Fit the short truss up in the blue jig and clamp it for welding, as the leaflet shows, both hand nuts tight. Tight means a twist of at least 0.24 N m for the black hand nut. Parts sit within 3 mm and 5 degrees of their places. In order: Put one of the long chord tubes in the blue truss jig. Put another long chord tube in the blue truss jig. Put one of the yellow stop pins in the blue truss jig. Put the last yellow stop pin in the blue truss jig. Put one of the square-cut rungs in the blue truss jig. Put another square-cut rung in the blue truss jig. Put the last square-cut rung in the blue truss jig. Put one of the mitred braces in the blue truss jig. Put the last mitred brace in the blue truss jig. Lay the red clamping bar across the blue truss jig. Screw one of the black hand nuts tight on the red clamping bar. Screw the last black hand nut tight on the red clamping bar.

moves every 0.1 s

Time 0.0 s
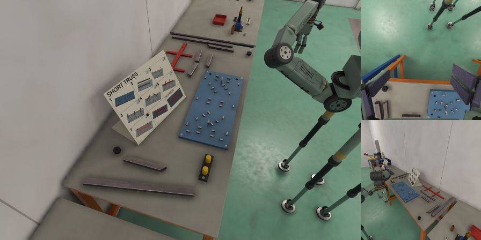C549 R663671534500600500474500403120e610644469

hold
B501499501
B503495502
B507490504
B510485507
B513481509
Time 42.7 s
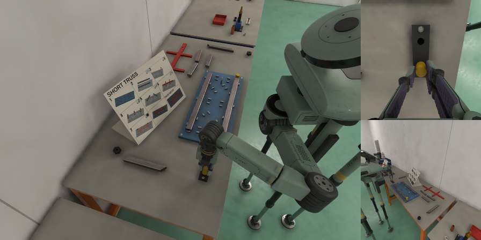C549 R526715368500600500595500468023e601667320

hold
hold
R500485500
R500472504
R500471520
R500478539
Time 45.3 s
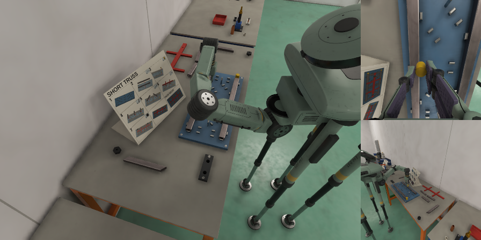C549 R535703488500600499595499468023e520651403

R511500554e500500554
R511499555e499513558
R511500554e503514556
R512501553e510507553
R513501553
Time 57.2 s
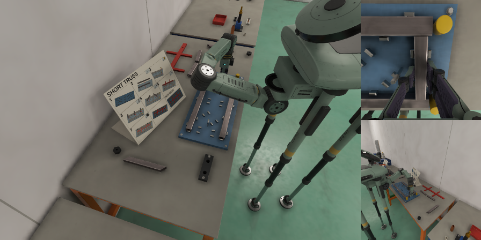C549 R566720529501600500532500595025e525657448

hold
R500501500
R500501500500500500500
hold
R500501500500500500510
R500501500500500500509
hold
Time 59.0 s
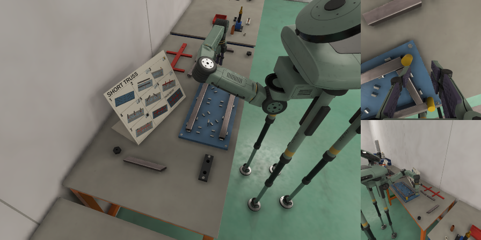C549 R557709547501600500567500574045e527658465

R478501544501528501500
R477501545501529501500
R478501545501529501500
R478501546501529501500
R478502545501528501500
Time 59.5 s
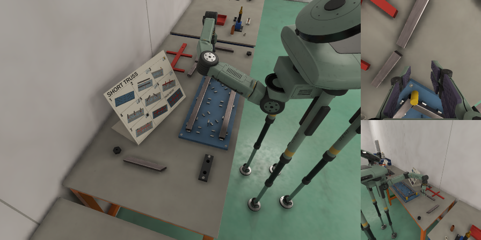C549 R544709574501600499597499524045e534664486

R477504545501529501500
R479507542501527501500
R482511536501522501500
R487515526502516501500
R492517515502509502500
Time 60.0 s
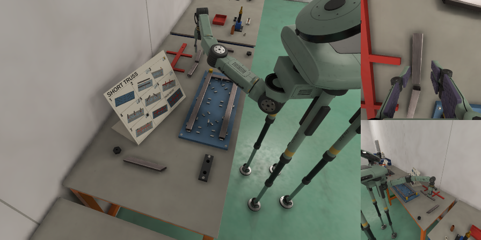C549 R534713593502600499598498482045e549669507

R496510506501504502500
R499504503
hold
hold
R498509500
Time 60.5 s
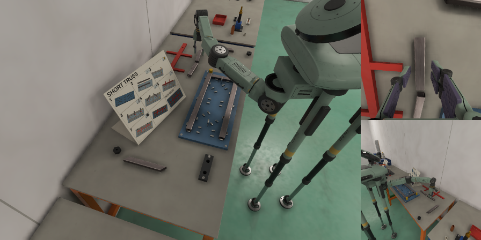C549 R533717596500600500597500476045e550670508

R498517500
R498519500
R500515501
R501508500
R500503500
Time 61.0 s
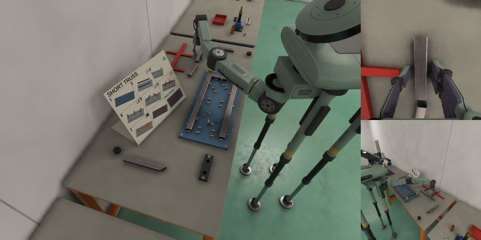C549 R533724596500600500597500476045e548674508

hold
hold
R500499500500500500470
hold
hold
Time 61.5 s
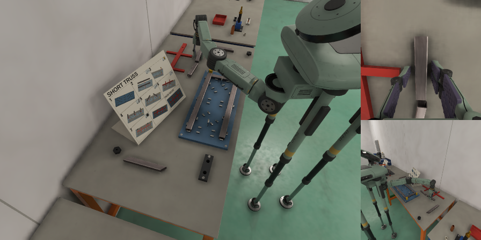C549 R532724596500600500597500476045e548674508

hold
hold
hold
hold
hold
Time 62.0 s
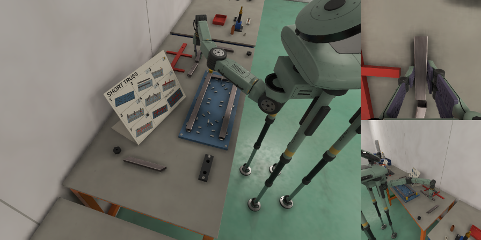C549 R532724596500600500597500476025e548674508

hold
hold
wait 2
R500487500
R499473497
R497467484501506500500
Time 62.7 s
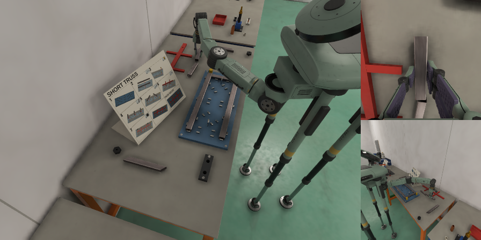C549 R532719596500600500597500476025e549671508

R493471468501512500500
R489481456500516499500
R489490452500518499500
R490496450500519499500
R491498449500519498500
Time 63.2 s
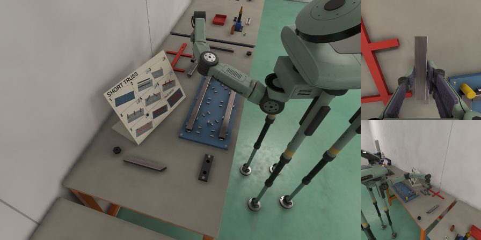C549 R528710576499600502588502452025e532666484

R493500449499519498500
R495500451499519499500
R497500451500519499500e485509454
R499500451500520499500e490500451
R501500451500520499500e494493451
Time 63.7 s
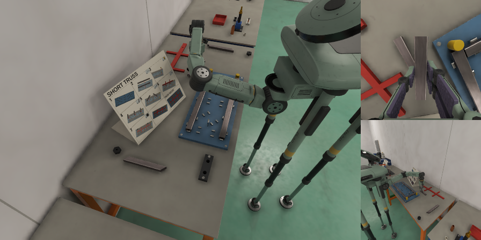C549 R525710547501600503563501422025e523667457

R504500451499519498500e497495452
R506500451499519498500e498503454
R508500453500519499500e500505456
R511499453500519499500e505494454
R513500453499519499500e508493455
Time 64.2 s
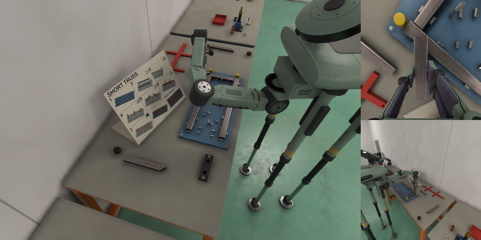C549 R528710521503600502532501405025e523666431

R516500454499519498500e509500456
R518500454500519498500e510505458
R519500455499519498500e515495457
R521500454499519498500e518495458
R523499454499519499500e518502459
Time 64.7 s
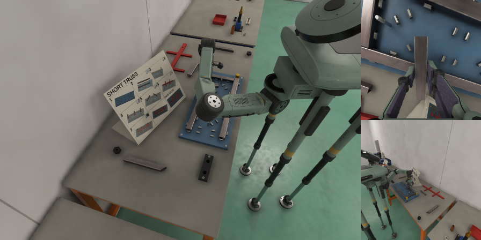C549 R538710496505600500497501400025e530665407

R523499456500518499500e523497459
R522500459499517499500e524495462
R519501466499515498500e518505471
R512506479499510498500
R506510490
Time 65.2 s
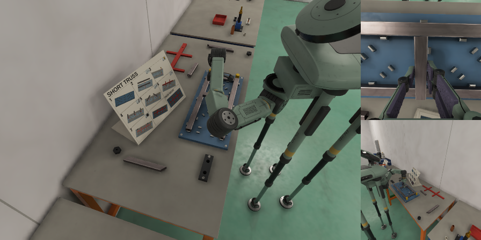C549 R548711477506600499469501405025e540667390

R502507497
R500502499500501500500
R500500500
hold
hold
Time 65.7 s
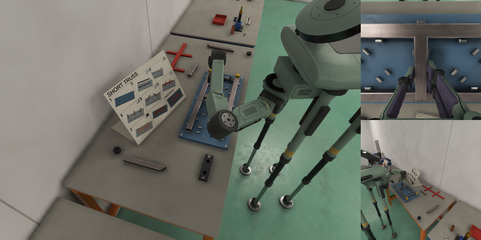C549 R549713477507600498468500405025e540668389

R500503500
R500507500
R499506500
R498504500
R498504501501499501500
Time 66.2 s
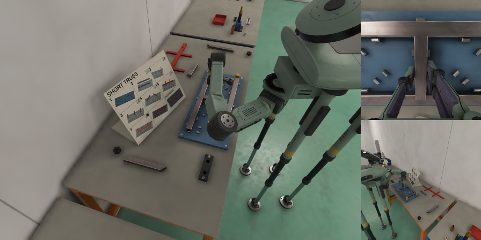C549 R548716477507600498468500405025e540670389

R500505500501500503500
R501507500501500504500
R501508500501500504500
R501507500501500503500
R501506499
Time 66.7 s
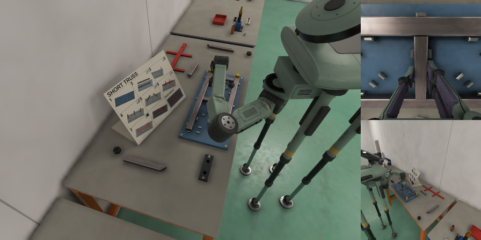C549 R548720477501600500468500405025e540671388

hold
hold
hold
R500501500500500500510
R500501500500500500509
hold
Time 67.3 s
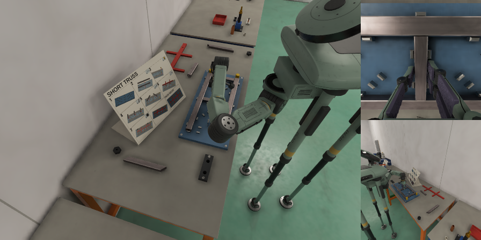C549 R548721476500600500468500405031e541671387

hold
hold
hold
R500486501
R499473504500498500511
R493473521500489500500
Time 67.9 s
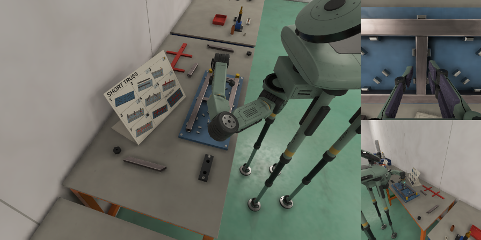C549 R548715477500600500469500405034e540668388

R486481539500479500500
R482490550500474500500
R483496551500473500500
R482498553500472500500
R482499553501472501500e483495551
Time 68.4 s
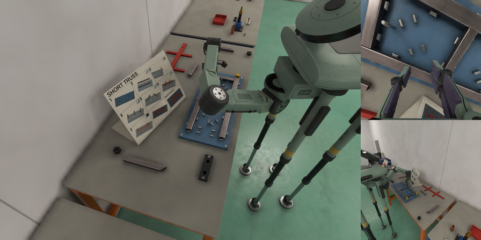C549 R541709499501600499510499400045e531654413

R482500553501472501500e484503550
R482501553501471501500
R481500553501471501500e492501551
R481500554501471501500e492509552
R482503552501472500500e496508550
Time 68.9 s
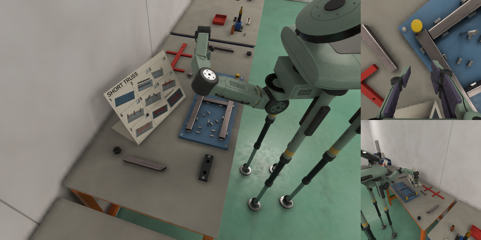C549 R530709531501600500563499422045e525656441

R482504552500472501500
R483507548500474501500
R485511543501477501500
R489517531501484501500
R493519519501490501500
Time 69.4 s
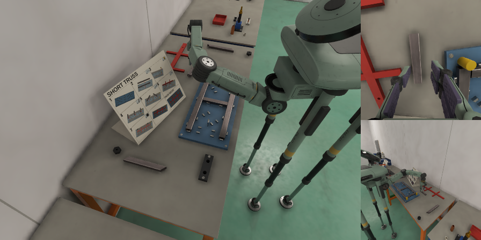C549 R522713555501600499590499456045e527658465

R496512508501495501500
R498505502
hold
hold
R500509500
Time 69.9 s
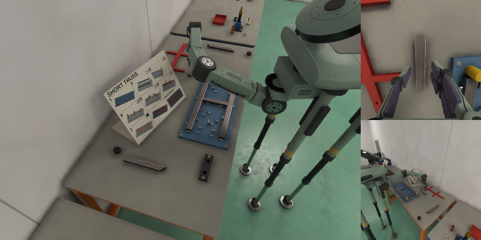C549 R521717557500600500592500461045e527660467

R499518500
R499519500
R500515500
R500508500
hold
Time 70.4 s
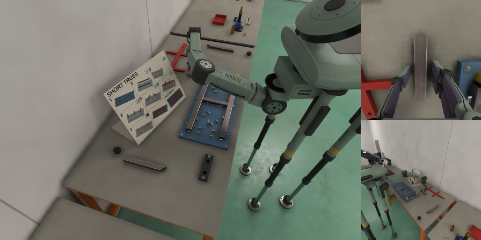C549 R521724557500600500592500461045e526664467

hold
R500499500500500500470
hold
hold
hold
hold
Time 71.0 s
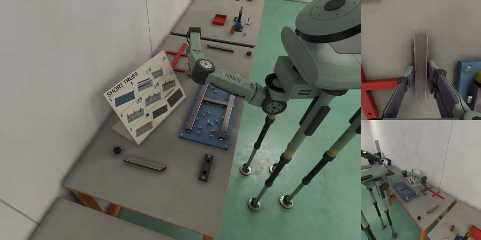C549 R521724557500600500592500461029e526663467

hold
hold
hold
hold
hold
R500486500
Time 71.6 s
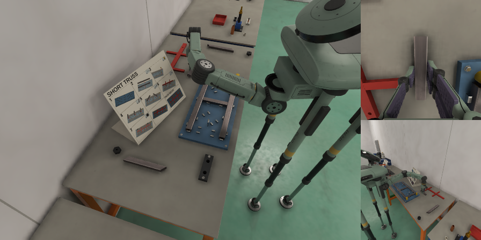C549 R521724557500600500592500461025e526663467

R500471500
R500457500
R500450498500499500500
R501450489500496500500
R502455477500492500500
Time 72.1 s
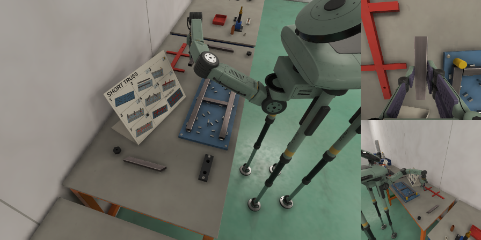C549 R521702555500600500593500463025e529653466

R503473462499486500500
R504490452498483500500e494498456
R503498448499482500500e493504451
R503500446499481499500
R504500447498481499500
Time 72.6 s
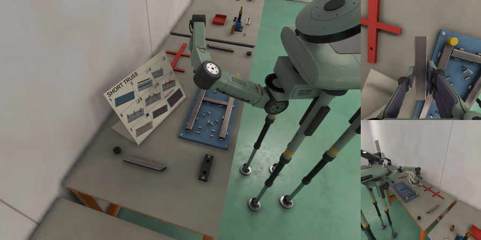C549 R523695530499600500600501493025e528649441

R505500448498481499500
R504500447499481499500
R504501446499481499500e507510451
R504501447498481499500e507515454
R504501447498480499500
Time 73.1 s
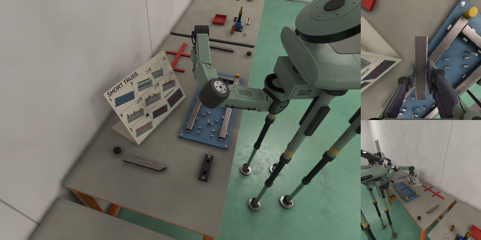C549 R525695499500600498595500531025e532650414

R505500446498480499500
R505500446499481499500
R504500446499481499500
R504500447499481498500
R504500447499481498500
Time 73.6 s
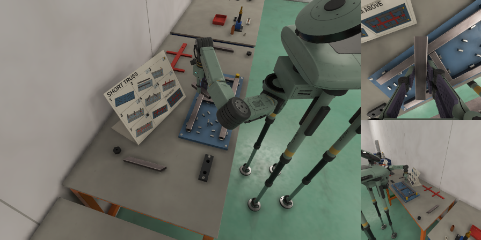C549 R528695470503600497578500563025e547651388

R504500447499481499500
R504500448499481499500e544499464
R504500447499481499500
R504500447499481499500
R504502447499481499500
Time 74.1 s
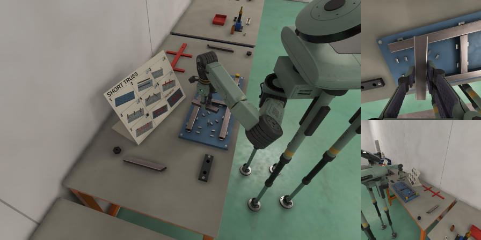C549 R530695441505600498550499586025e571653369

R504510451499483499500
R504519456499484499500
R502529471499489499500
R501535485499495500500
R500531495
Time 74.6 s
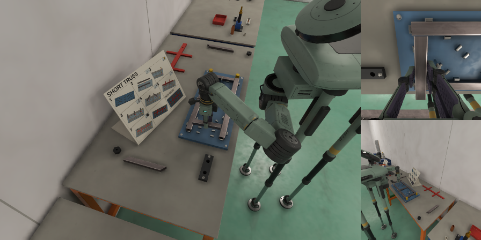C549 R531709424507600498532500595025e586662359

R501522499500500500500
R500510500
R500503501
hold
hold
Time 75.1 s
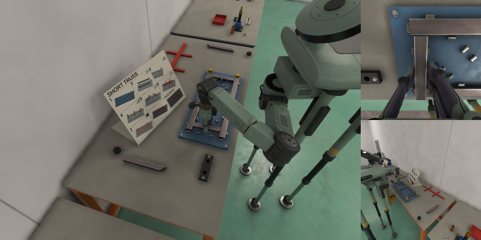C549 R531713424507600498532500595025e586664359

R500503500
R500507500
R499506500
R498504500
R499504500500500502500
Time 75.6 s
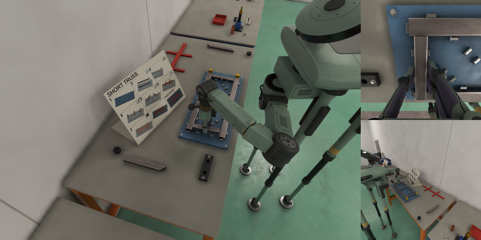C549 R531716424507600498532500595025e586666358

R500505500501500503500
R501506500502500504500
R501508500501500504500
R501508500501500503500
R501506500
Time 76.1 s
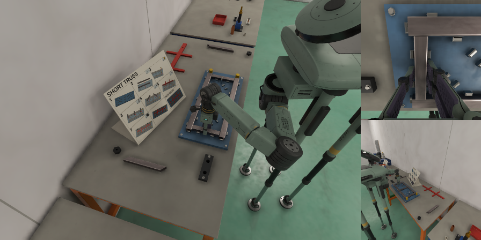C549 R531720424500600500532500595025e590669357

R501503500
hold
hold
R500502500500500500510
R500502500500500500509
hold
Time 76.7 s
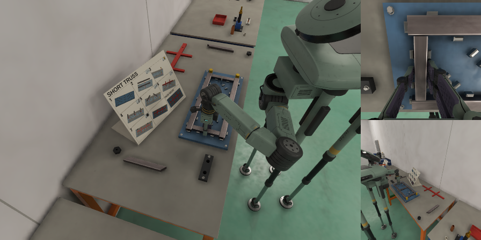C549 R531721424500600500532500595031e590670357

R500500500
hold
hold
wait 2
R499486499
R495474497500500500511
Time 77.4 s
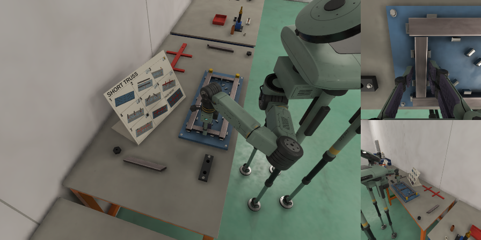C549 R531718424500600500532500595034e590669357

R480475488
R463484478
R455492473500499500500
R454497472
R453499472e482489509
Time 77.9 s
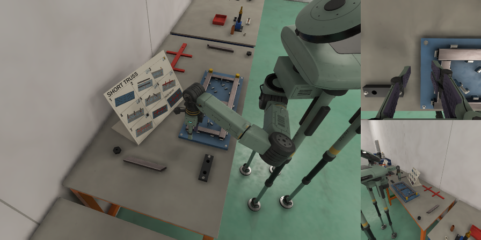C549 R513710413500600501531499595045e583666359

R452500471e481487510
R452500470
R452501471
R452501472
R453501472499499501500
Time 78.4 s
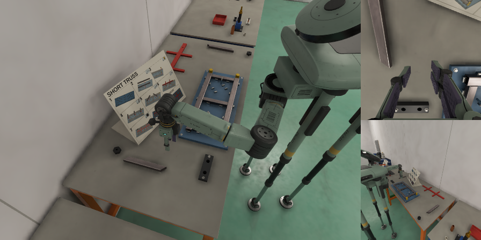C549 R484710396501600501531499595045e570664365

R453502472
R452503471
R455506473
R459509476
R471514483
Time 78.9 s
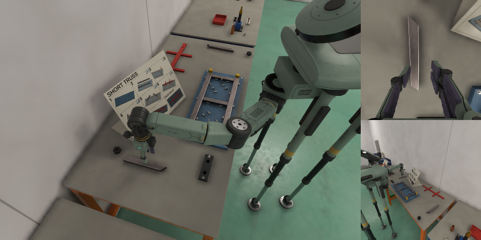C549 R461713382501600501530499595045e551667378

R482516489
R491512494
hold
hold
hold
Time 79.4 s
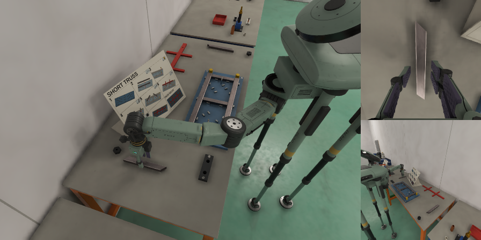C549 R458717380500600500530500595045e547669381

R500509500
R501517500
R501519500500501500500
R501515500
R500508500
